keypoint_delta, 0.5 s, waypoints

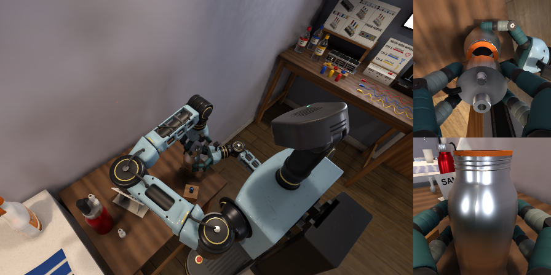R 32 858 559, -95 8 -30, -30 0 95, 66, tips 19 -41 130, 19 42 131, -19 43 131, -19 -42 131. L 38 737 543, 1 100 -1, 88 0 48, 41, tips 19 28 130, 19 -29 131, -19 -30 131, -19 29 131. Base. Camera 951, 9 77 63, 99 -11 0

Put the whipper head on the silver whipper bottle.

R500502500497500515505501486t500526495i500461490m500460490r500539490 L493527517486499493512499508t500478493i500534486m500536486r500465486 B500500500
